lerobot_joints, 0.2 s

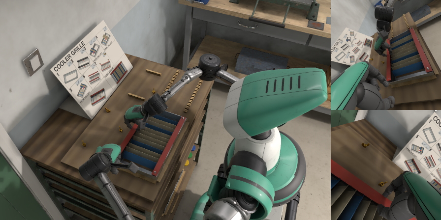R joints 101 26 -86 103 54 -86 76, 548 5 74, 2 -1 -100, 100 1 2, 8, tips 16 31 124, 16 62 125, 7 45 63, -10 43 56, -22 42 51. L joints 125 73 -94 100 128 -78 -40, 471 257 200, 0 -6 -100, -33 94 -6, 12, tips 15 -28 124, 15 -66 126, 7 -44 74, -10 -40 66, -21 -39 60. Torso joints 201. Base. Camera 121 662 1080, 26 -60 -75, -91 -40 1
{"right_j1.pos": 100.7, "right_j2.pos": 25.6, "right_j3.pos": -85.6, "right_j4.pos": 102.6, "right_j5.pos": 54.0, "right_j6.pos": -85.8, "right_j7.pos": 76.2, "right_grip.pos": 8, "right_thumb_x.pos": 16.3, "right_thumb_y.pos": 30.8, "right_thumb_z.pos": 124.0, "right_index_x.pos": 16.1, "right_index_y.pos": 62.0, "right_index_z.pos": 125.2, "right_middle_x.pos": 6.9, "right_middle_y.pos": 45.4, "right_middle_z.pos": 62.6, "right_ring_x.pos": -10.0, "right_ring_y.pos": 43.0, "right_ring_z.pos": 55.8, "right_little_x.pos": -22.0, "right_little_y.pos": 42.0, "right_little_z.pos": 50.5, "left_j1.pos": 125.3, "left_j2.pos": 73.3, "left_j3.pos": -94.2, "left_j4.pos": 100.1, "left_j5.pos": 127.9, "left_j6.pos": -78.2, "left_j7.pos": -40.4, "left_grip.pos": 13, "left_thumb_x.pos": 15.1, "left_thumb_y.pos": -27.6, "left_thumb_z.pos": 124.2, "left_index_x.pos": 15.0, "left_index_y.pos": -66.2, "left_index_z.pos": 125.5, "left_middle_x.pos": 6.6, "left_middle_y.pos": -43.6, "left_middle_z.pos": 74.2, "left_ring_x.pos": -9.9, "left_ring_y.pos": -40.5, "left_ring_z.pos": 65.6, "left_little_x.pos": -21.4, "left_little_y.pos": -39.3, "left_little_z.pos": 59.7, "t1.pos": 201.1, "forward.pos": 0.0, "left.pos": 0.0, "turn_left.pos": 0.0}

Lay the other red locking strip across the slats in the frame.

{"right_j1.pos": 100.5, "right_j2.pos": 25.8, "right_j3.pos": -85.7, "right_j4.pos": 102.8, "right_j5.pos": 53.8, "right_j6.pos": -85.5, "right_j7.pos": 76.1, "right_grip.pos": 0, "right_thumb_x.pos": 18.1, "right_thumb_y.pos": 48.6, "right_thumb_z.pos": 118.1, "right_index_x.pos": 18.5, "right_index_y.pos": 44.9, "right_index_z.pos": 119.1, "right_middle_x.pos": 6.9, "right_middle_y.pos": 45.5, "right_middle_z.pos": 62.6, "right_ring_x.pos": -10.1, "right_ring_y.pos": 43.2, "right_ring_z.pos": 55.7, "right_little_x.pos": -21.6, "right_little_y.pos": 42.0, "right_little_z.pos": 50.4, "left_j1.pos": 125.3, "left_j2.pos": 73.4, "left_j3.pos": -94.2, "left_j4.pos": 100.1, "left_j5.pos": 127.9, "left_j6.pos": -78.2, "left_j7.pos": -40.5, "left_grip.pos": 13, "left_thumb_x.pos": 15.3, "left_thumb_y.pos": -27.2, "left_thumb_z.pos": 124.2, "left_index_x.pos": 14.8, "left_index_y.pos": -65.9, "left_index_z.pos": 125.5, "left_middle_x.pos": 6.6, "left_middle_y.pos": -43.9, "left_middle_z.pos": 73.8, "left_ring_x.pos": -9.9, "left_ring_y.pos": -40.6, "left_ring_z.pos": 65.6, "left_little_x.pos": -21.2, "left_little_y.pos": -39.3, "left_little_z.pos": 59.8, "t1.pos": 201.2, "forward.pos": 0.1, "left.pos": 0.1, "turn_left.pos": 0.0}
